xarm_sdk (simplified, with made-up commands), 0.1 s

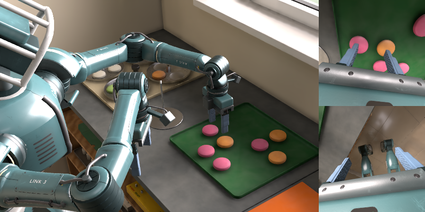R 353 -1 994, 0 0 -100, 0 -100 0, 110. L 502 387 820, 0 -1 -100, 62 -78 1, 64. Base. Camera 668 -983 1824, -21 81 -55, 98 19 -9
right.set_servo_cartesian([352.6, -0.5, 994.1, -180.0, 0.0, 0.0])
right.set_gripper_position(850)
left.set_servo_cartesian([501.8, 387.2, 820.1, 179.5, 0.4, 38.3])
left.set_gripper_position(496)
base.move(0.0, 0.0, 0.0)

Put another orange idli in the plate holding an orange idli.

left.set_servo_cartesian([523.1, 357.9, 811.9, 179.5, 0.4, 36.2])
base.move(0.0, 0.1, 0.0)
